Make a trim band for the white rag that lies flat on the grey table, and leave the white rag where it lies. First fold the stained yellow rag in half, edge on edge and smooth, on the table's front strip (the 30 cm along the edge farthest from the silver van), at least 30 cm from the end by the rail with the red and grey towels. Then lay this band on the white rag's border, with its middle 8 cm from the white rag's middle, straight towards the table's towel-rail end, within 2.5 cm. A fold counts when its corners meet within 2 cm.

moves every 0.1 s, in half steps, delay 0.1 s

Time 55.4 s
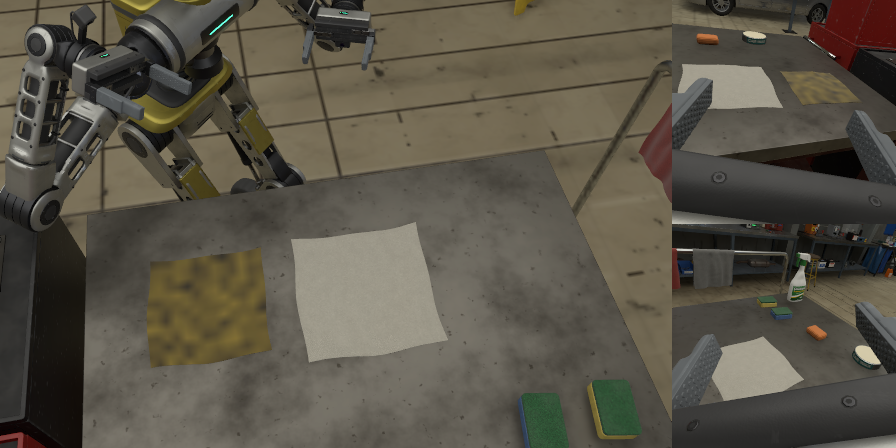C557 R438680420588507453460459418110e368735410 L502726490482507402402505518110e502784581

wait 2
R503502497503500500500
R507502493506500500500
R512504489508500501500
R516506485511500501500e506498498
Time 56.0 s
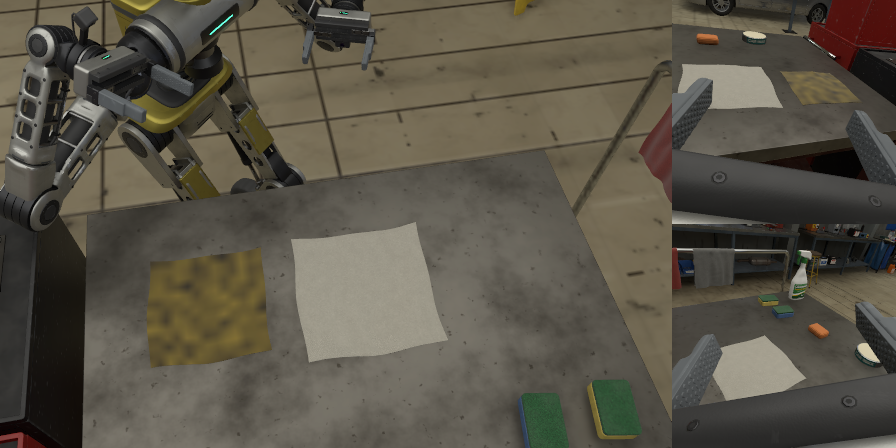C557 R440681418588509454460463416110e368735410 L502726490482507402402505518110e502784581

R522510480513502502500e509498495
R527514476515502502500e507498496
R533516474520502501500e504498496
R534520469521504503500e506498495
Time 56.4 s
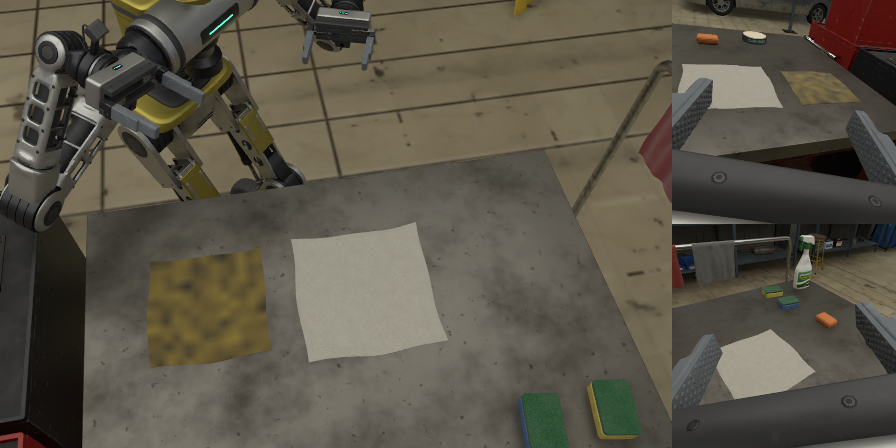C557 R445683414588515454459471413110e369734409 L502726490482507402402505518110e502783581

R539526465522506504500e506496495
R542534463524508503500e507498496
R544540459525510504500e507494496
R544546456525512507500e506494495
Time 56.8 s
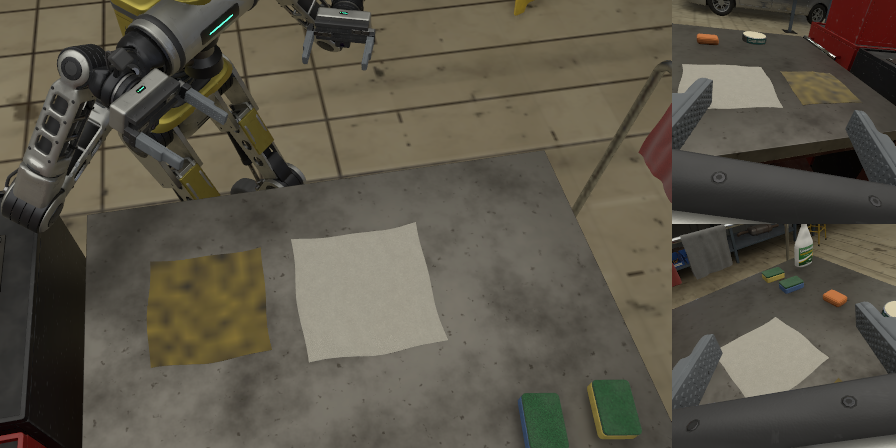C557 R455691405584528453455488412110e371733408 L502726490482507402402505518110e502784581

R542554454525514507500e509498495
R541560453525514507500e507498496
R541568453524516508500
R535574453521518508500e509496498
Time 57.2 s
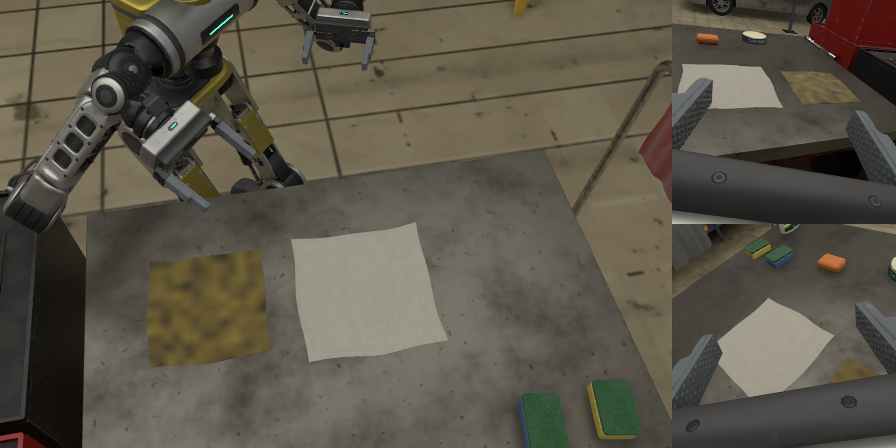C557 R464705394576542451445501416110e373732407 L502726490482507402402505518110e502784581

R531578454519518510500e506498498
R524584455518518511500e504494499
R517584456516520512500e503496497
R511586458513520512500e509496498
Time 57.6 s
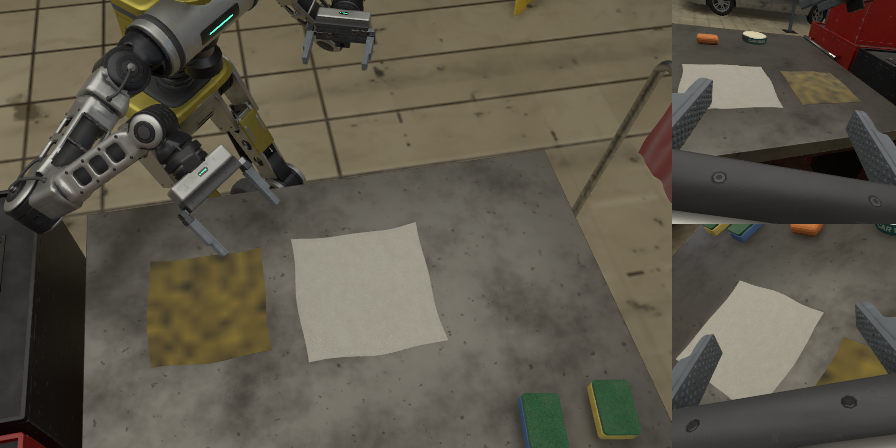C557 R470723384565555447433507426110e374731407 L502726490482507402402505518110e502784581

R508584461512520511500e501496499
R502582463509518510500e504496499
R495578467508518512500e501498499
R492574470506516510500e497498500
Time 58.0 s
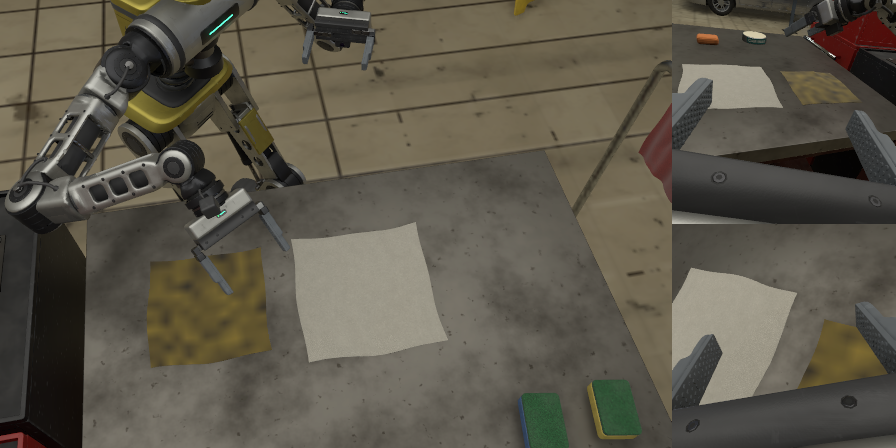C557 R471741376551564443423506437110e375731406 L502726490482507402402505518110e502784581

R489566472504514510500e497496500
R487560477504512510500e501498499
R488550481502512509500e501500499
R487542485501510507500
